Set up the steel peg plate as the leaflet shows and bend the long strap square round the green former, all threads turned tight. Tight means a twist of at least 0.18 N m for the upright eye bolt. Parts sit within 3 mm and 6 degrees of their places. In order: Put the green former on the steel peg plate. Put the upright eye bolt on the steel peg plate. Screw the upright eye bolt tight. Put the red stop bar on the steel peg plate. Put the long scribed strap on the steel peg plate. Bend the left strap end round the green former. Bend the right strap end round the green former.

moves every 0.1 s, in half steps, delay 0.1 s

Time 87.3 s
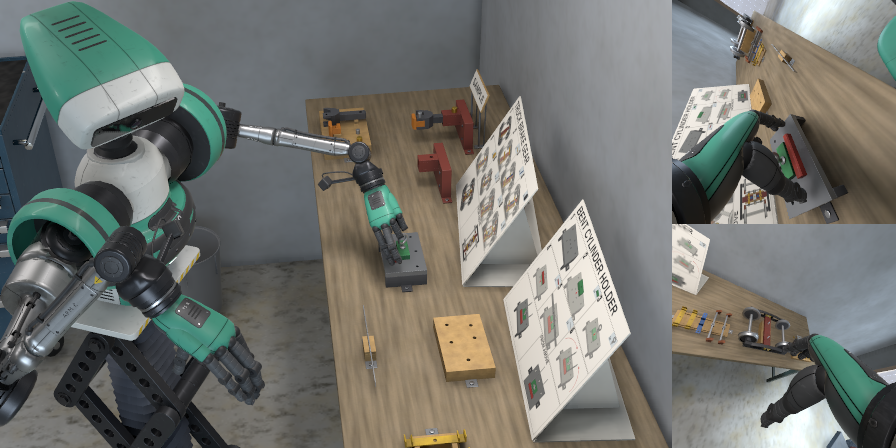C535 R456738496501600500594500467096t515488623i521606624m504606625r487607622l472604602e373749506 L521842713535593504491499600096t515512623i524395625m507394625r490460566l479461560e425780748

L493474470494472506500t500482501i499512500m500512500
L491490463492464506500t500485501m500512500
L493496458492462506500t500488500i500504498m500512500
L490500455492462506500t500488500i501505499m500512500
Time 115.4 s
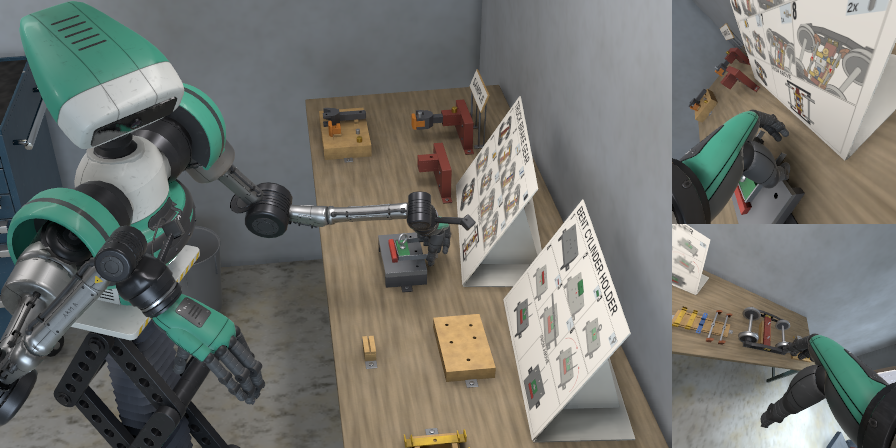C535 R456738496501600500595499467096t515488623i521606624m504606625r487607622l472604602e373749506 L548850709499600500468500405042t505475623i524418625m507418625r490460566l479461560e455807698

L497420503t508512501
L489416509500504500500
L477426513500510500500
L465448518500522500500
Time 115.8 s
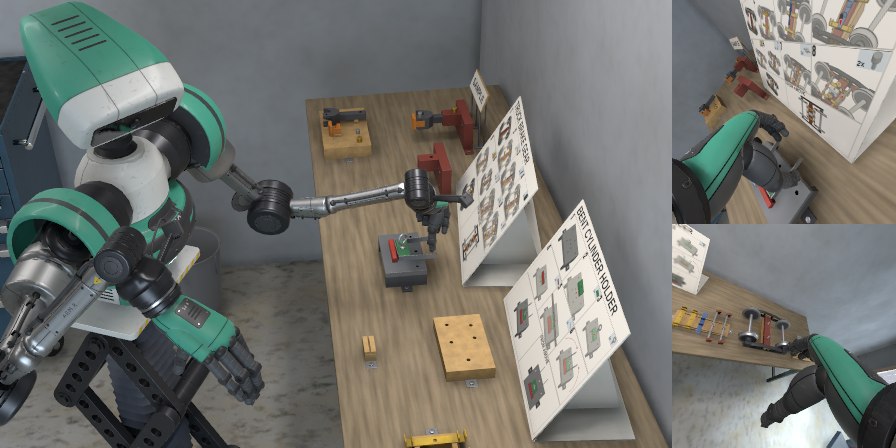C535 R456738496501600500594500467096t515488623i521606624m504606625r487607622l472604602e373749506 L546833710500600500465500406056t515488624i524418625m506417625r490460566l479461560e455806701

L457464522500534500500
L451478528499540502500e438510560
L446482531499540502500
L441484531500540500500
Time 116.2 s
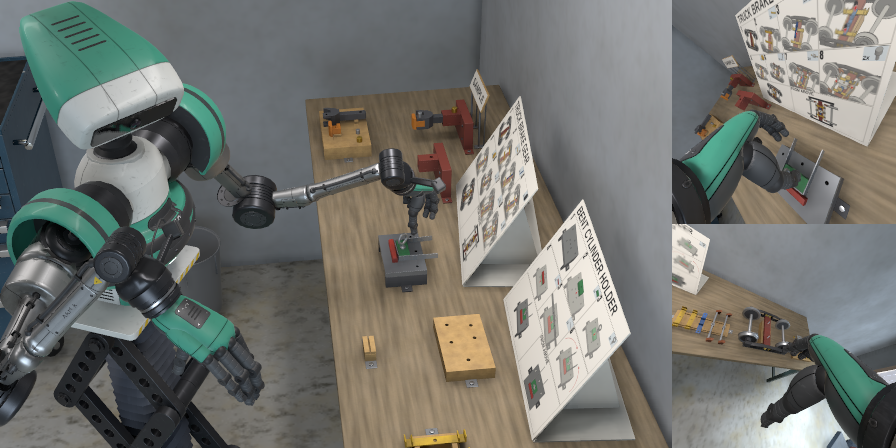C535 R456738496501600500594500467096t515488623i521606624m504606625r487607622l472604602e373749506 L536827715499600500442500418056t515489624i524418625m506417625r490460566l479461560e443808711

L441484531500542500500
L441484533500542500500
L441484531500540500500
L441484531500540500500
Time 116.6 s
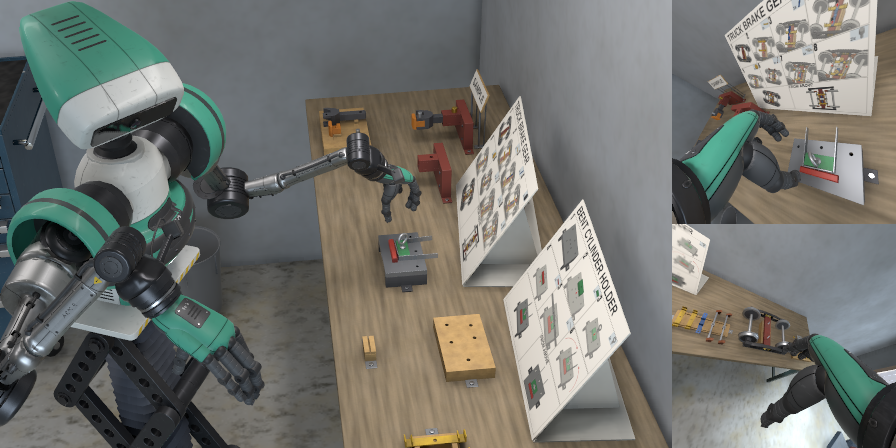C535 R456738496501600500594500467096t515488623i521606624m504606625r487607622l472604602e373749506 L524824721500600500421500439056t515489624i524418625m506417625r490460566l479461560e427808721

L443486532500540500500
L443486532500540500500
L444486530500538500500
L451486526500532500500
